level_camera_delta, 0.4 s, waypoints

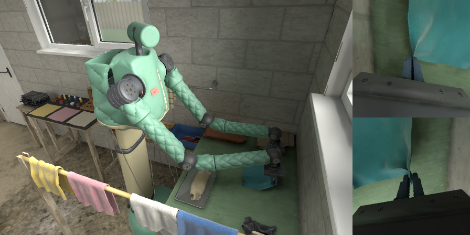R 547 1085 921, 16 98 -7, 91 -17 -37, 10. L 635 1086 1136, 16 98 -7, -91 17 38, 3. Base. Camera 1974, -3 53 85, 100 6 0

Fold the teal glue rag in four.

R521503492501500502497 L520502492499500498502 B500500500
